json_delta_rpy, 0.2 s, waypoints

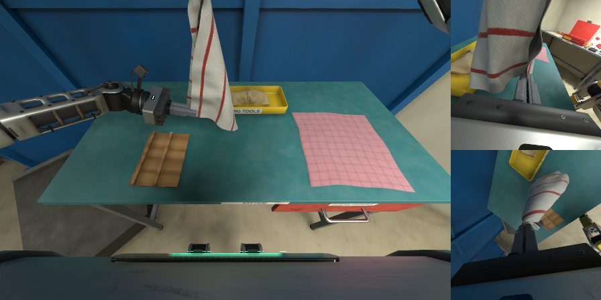R 486 46 1255, 21 36 -91, -64 -65 -41, 2. L 463 97 997, 0 -97 -25, -100 0 1, 2. Base. Head 0 55. Camera 112 0 1298, 57 0 -82, 0 -100 0

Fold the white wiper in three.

{"right": {"position": {"x": -4.3, "y": -12.0, "z": -2.4}, "rotation": {"roll": -0.6, "pitch": 1.4, "yaw": -2.3}, "grip": 0.00}, "left": {"position": {"x": -1.1, "y": -0.2, "z": 11.9}, "rotation": {"roll": 3.9, "pitch": 0.0, "yaw": 0.0}, "grip": 0.00}}
